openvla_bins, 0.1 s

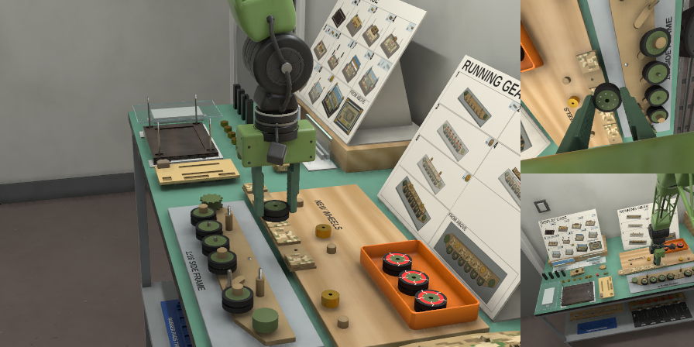R 23 59 1152, 0 92 39, -97 9 -23, 41. Base. Camera 580, 0 -92 -39

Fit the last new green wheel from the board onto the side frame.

119 134 113 128 128 128 78 128 128 128
